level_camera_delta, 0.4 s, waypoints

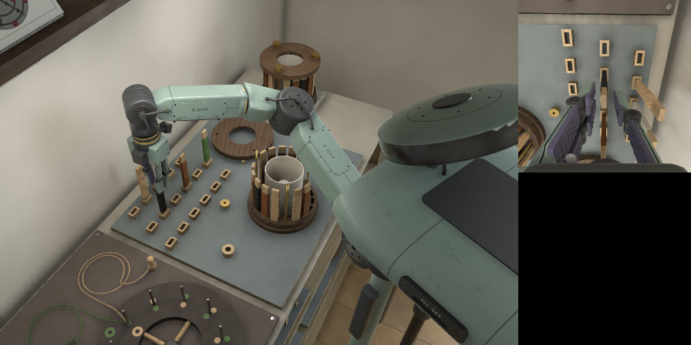R -265 897 839, 0 100 0, -89 0 46, 24. Base. Camera 1916, 0 72 70, 100 0 0

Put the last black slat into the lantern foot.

R500509500500500500500 B500500500
